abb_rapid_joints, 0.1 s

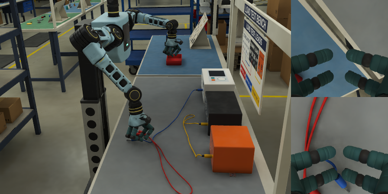R joints 33 112 -85 117 -113 32 -22, 252 -538 29, 16 -15 -98, -71 -71 0, 8, tips 19 -12 109, 19 12 109, -19 11 108, -19 -11 108. L joints 108 96 -118 121 -97 82 -103, 355 403 141, 0 0 -100, -63 -77 0, 16, tips 19 16 109, 19 -16 109, -19 -16 109, -19 16 109. Torso joints 811. Base. Camera 431 -1755 776, -12 91 -40, 99 11 -4
T_ROB_R: MoveAbsJ [33.3,112.3,-85.0,116.8,-113.4,31.6,-21.7], vmax, fine, tool0;
T_ROB_R: g_MoveTo 8.4;
T_ROB_R: Set_thumb [18.6,-12.1,108.8];
T_ROB_R: Set_index [18.6,12.4,108.9];
T_ROB_R: Set_middle [-18.6,10.7,107.5];
T_ROB_R: Set_ring [-18.6,-10.6,108.1];
T_ROB_L: MoveAbsJ [108.1,95.6,-118.2,121.0,-96.7,82.3,-103.1], vmax, fine, tool0;
T_ROB_L: g_MoveTo 15.6;
T_ROB_L: Set_thumb [18.6,15.7,108.9];
T_ROB_L: Set_index [18.6,-16.1,109.3];
T_ROB_L: Set_middle [-18.6,-16.3,109.0];
T_ROB_L: Set_ring [-18.6,15.9,109.1];
Set_torso [810.9];
Set_base [0.0,0.0,0.0];

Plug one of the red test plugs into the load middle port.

T_ROB_R: MoveAbsJ [31.0,110.5,-88.0,112.8,-114.2,24.5,-29.3], vmax, fine, tool0;
T_ROB_R: g_MoveTo 8.3;
T_ROB_R: Set_thumb [18.6,-12.2,108.9];
T_ROB_R: Set_index [18.6,12.7,108.6];
T_ROB_R: Set_middle [-18.6,12.3,108.7];
T_ROB_R: Set_ring [-18.6,-12.3,108.5];
T_ROB_L: Set_thumb [18.6,15.0,108.4];
T_ROB_L: Set_index [18.6,-15.5,108.9];
T_ROB_L: Set_middle [-18.6,-16.7,109.4];
T_ROB_L: Set_ring [-18.6,15.8,109.1];
